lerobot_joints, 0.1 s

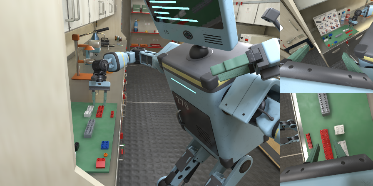R joints 75 86 -53 117 -78 69 -43, 415 -375 62, 14 38 -92, 94 -34 0, 45. L joints 52 85 52 140 -50 81 3, 252 262 417, 64 -59 -50, -77 -53 -36, 110. Torso joints 415. Base. Camera 619 610 551, -38 -84 -39, -92 39 5
{"right_j1.pos": 74.6, "right_j2.pos": 86.3, "right_j3.pos": -53.5, "right_j4.pos": 117.3, "right_j5.pos": -78.2, "right_j6.pos": 69.2, "right_j7.pos": -43.4, "right_grip.pos": 41, "left_j1.pos": 51.6, "left_j2.pos": 85.3, "left_j3.pos": 51.6, "left_j4.pos": 140.2, "left_j5.pos": -50.1, "left_j6.pos": 81.1, "left_j7.pos": 2.9, "left_grip.pos": 100, "t1.pos": 414.7, "forward.pos": 0.0, "left.pos": 0.0, "turn_left.pos": 0.0}

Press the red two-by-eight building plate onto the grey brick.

{"right_j1.pos": 73.8, "right_j2.pos": 87.6, "right_j3.pos": -53.8, "right_j4.pos": 116.9, "right_j5.pos": -77.5, "right_j6.pos": 68.6, "right_j7.pos": -45.1, "right_grip.pos": 41, "left_j1.pos": 51.6, "left_j2.pos": 85.3, "left_j3.pos": 51.6, "left_j4.pos": 140.2, "left_j5.pos": -50.1, "left_j6.pos": 81.1, "left_j7.pos": 2.9, "left_grip.pos": 100, "t1.pos": 414.6, "forward.pos": 0.0, "left.pos": 0.0, "turn_left.pos": 0.0}
